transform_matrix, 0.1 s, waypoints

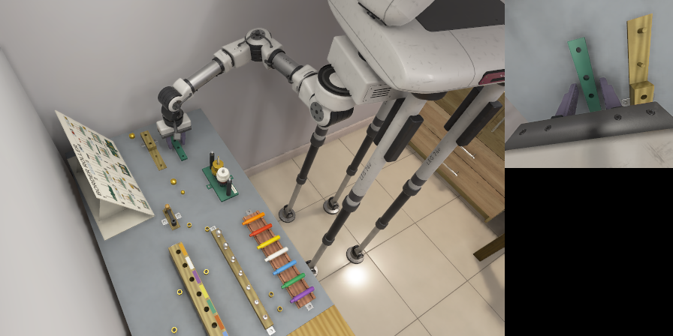R 691 -219 15, 0 0 -100, 98 21 0, 41. Base. Camera 761 652 1056, -25 -54 -81, -95 29 10
matrix: -0.212 0.977 -0.001 0.691 0.977 0.212 0.002 -0.219 0.002 0.000 -1.000 0.015; gripper: 0.041
base: 0.000 0.000 0.000

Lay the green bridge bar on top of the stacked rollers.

matrix: -0.213 0.977 0.001 0.691 0.977 0.213 0.001 -0.219 0.001 0.001 -1.000 0.014; gripper: 0.001
base: 0.000 0.000 -0.001
